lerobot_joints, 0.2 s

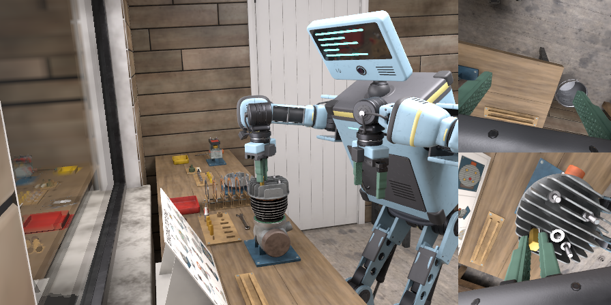R joints 126 29 -88 95 98 -96 -45, 517 -120 280, 0 0 -100, -93 -36 0, 12. L joints 125 51 -79 126 105 -100 57, 390 205 301, 0 -1 -100, 34 94 -1, 110. Torso joints 404. Base. Camera 1253 959 672, -49 -84 -23, -86 51 -6
{"right_j1.pos": 125.6, "right_j2.pos": 29.2, "right_j3.pos": -87.8, "right_j4.pos": 94.7, "right_j5.pos": 98.2, "right_j6.pos": -95.6, "right_j7.pos": -45.1, "right_grip.pos": 11, "left_j1.pos": 125.0, "left_j2.pos": 51.1, "left_j3.pos": -78.9, "left_j4.pos": 125.9, "left_j5.pos": 104.9, "left_j6.pos": -100.3, "left_j7.pos": 57.0, "left_grip.pos": 100, "t1.pos": 403.9, "forward.pos": 0.0, "left.pos": 0.0, "turn_left.pos": 0.0}

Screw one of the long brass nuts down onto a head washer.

{"right_j1.pos": 126.5, "right_j2.pos": 29.2, "right_j3.pos": -88.8, "right_j4.pos": 94.6, "right_j5.pos": 99.1, "right_j6.pos": -95.2, "right_j7.pos": -18.2, "right_grip.pos": 0, "left_j1.pos": 125.3, "left_j2.pos": 51.1, "left_j3.pos": -78.7, "left_j4.pos": 125.9, "left_j5.pos": 105.1, "left_j6.pos": -100.5, "left_j7.pos": 57.1, "left_grip.pos": 100, "t1.pos": 402.6, "forward.pos": -0.4, "left.pos": -0.1, "turn_left.pos": 0.0}
